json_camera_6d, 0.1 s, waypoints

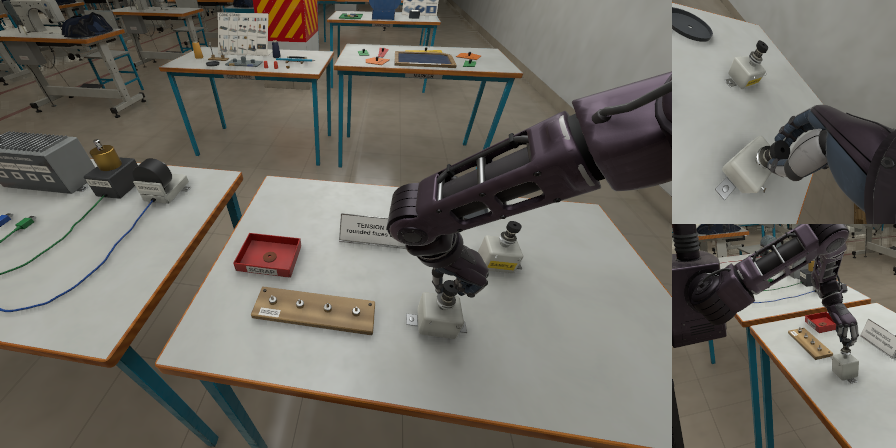R 195 107 511, 0 74 67, 100 -4 5, 22, tips 12 21 104, 20 55 105, 5 57 105, -8 35 49, -18 33 44. Base. Camera 539, 0 -74 -67
{"arm": {"position": [0.195, 0.107, 0.511], "rotation": [-0.061, -0.668, 0.742, 0.998, -0.038, 0.048], "gripper": 0.022, "thumb": [0.012, 0.021, 0.104], "index": [0.020, 0.055, 0.105], "middle": [0.005, 0.057, 0.105], "ring": [-0.008, 0.035, 0.049], "little": [-0.018, 0.033, 0.044]}, "base": [0.000, 0.000, 0.000]}

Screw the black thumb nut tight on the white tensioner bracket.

{"arm": {"position": [0.194, 0.107, 0.510], "rotation": [-0.315, -0.633, 0.707, 0.949, -0.211, 0.234], "gripper": 0.026, "thumb": [0.012, 0.019, 0.104], "index": [0.020, 0.058, 0.105], "middle": [0.005, 0.060, 0.105], "ring": [-0.008, 0.034, 0.048], "little": [-0.018, 0.033, 0.044]}, "base": [0.000, 0.000, 0.000]}
